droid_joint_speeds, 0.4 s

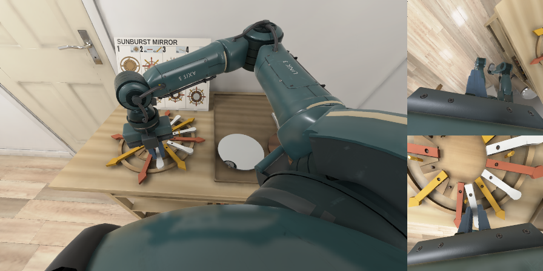R joints 105 33 -103 116 -80 81 99, 379 -90 849, 0 0 -100, -31 -95 0, 13. L joints 134 63 -109 125 -61 96 -122, 328 247 975, -2 -1 -100, -3 -100 1, 0. Torso joints 260. Base. Head -37 46. Camera 94 -49 1189, 56 -42 -72, -61 -80 0

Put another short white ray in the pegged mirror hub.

[-0.09, -0.01, -0.07, 0.00, -0.12, -0.08, 0.02, 1.00, 0.00, 0.00, 0.00, 0.00, 0.00, 0.00, 0.00, 1.00, 0.000, 0.000, 0.000, 0.000, 0.00, 0.00]
